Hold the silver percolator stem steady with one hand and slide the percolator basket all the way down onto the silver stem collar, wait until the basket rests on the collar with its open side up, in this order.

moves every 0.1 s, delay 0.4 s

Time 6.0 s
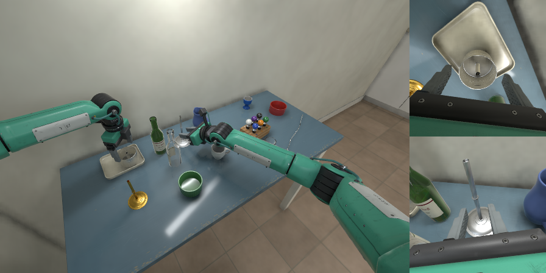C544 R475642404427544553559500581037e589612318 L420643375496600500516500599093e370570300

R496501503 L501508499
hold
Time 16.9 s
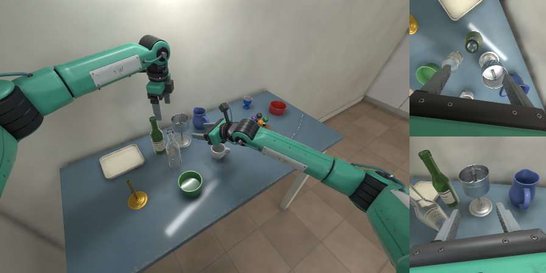C544 R494625390427544553559500581066e612608309 L462602393496600500515500599095e403552322

hold
hold
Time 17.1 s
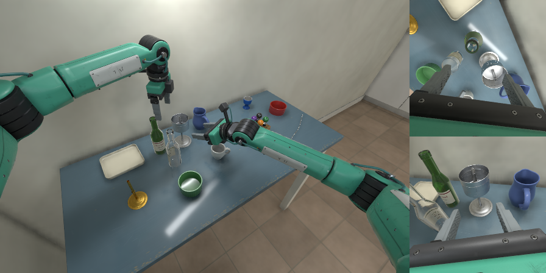C544 R494625390427544553559500581066e612608309 L462602393496600500515500599095e403552322

hold
hold
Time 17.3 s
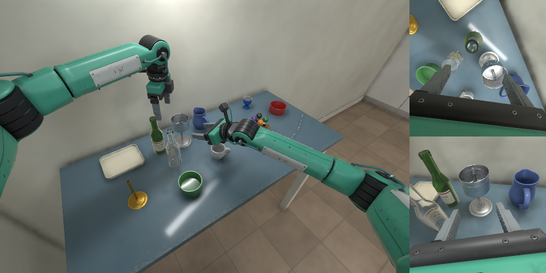C544 R494625390427544553559500581066e612608309 L462602393496600500515500599095e403552322

hold
hold
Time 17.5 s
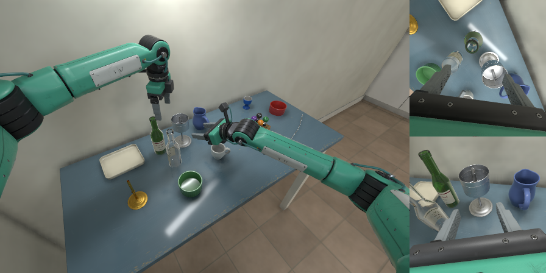C544 R494625390427544553559500581066e612608309 L462602393496600500515500599095e403552322

hold
hold
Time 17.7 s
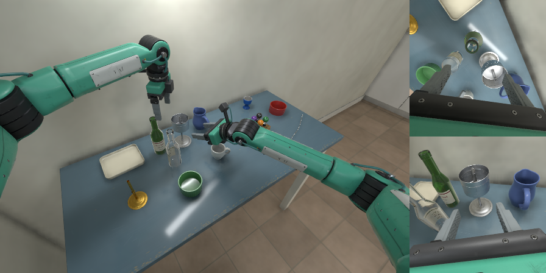C544 R494625390427544553559500581066e612608309 L462602393496600500515500599095e403552322

done
